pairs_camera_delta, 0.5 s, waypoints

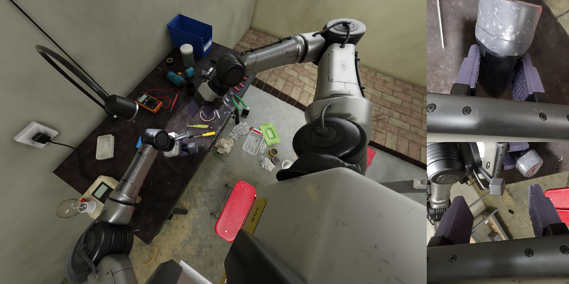R -52 -111 525, -59 61 54, 59 -13 79, 68. L -141 34 672, 42 27 87, 9 94 -33, 39. Camera 680, 0 -36 -93

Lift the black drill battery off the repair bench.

R: position x=-22 y=+23 z=+17 | L: position x=-20 y=-10 z=-31 rotation rx=+4.0 ry=+9.0 rz=-17.1 grip=-38
